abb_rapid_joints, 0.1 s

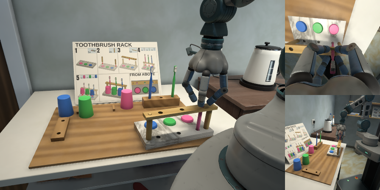R joints 98 -81 -4 140 0 44 146, 271 -234 909, 0 0 -100, -95 -31 0, 29, tips 0 -23 157, 23 0 157, 0 24 158, -24 0 158. Torso joints 576. Base. Camera 87 300 1147, 58 -71 -40, -77 -64 3
MoveAbsJ [97.8,-81.3,-3.7,139.7,0.1,43.9,145.5], vmax, fine, tool0;
g_MoveTo 28.6;
Set_thumb [0.0,-23.3,157.4];
Set_index [22.9,0.0,157.4];
Set_middle [0.0,24.3,157.5];
Set_ring [-24.4,0.0,157.9];
Set_torso [576.0];
Set_base [0.0,0.0,0.0];

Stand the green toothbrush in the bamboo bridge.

g_MoveTo 28.8;
Set_thumb [0.0,-23.0,156.8];
Set_index [23.5,0.0,157.0];
Set_middle [0.0,23.6,157.6];
Set_ring [-23.2,0.0,157.7];
Set_base [0.1,0.0,0.0];
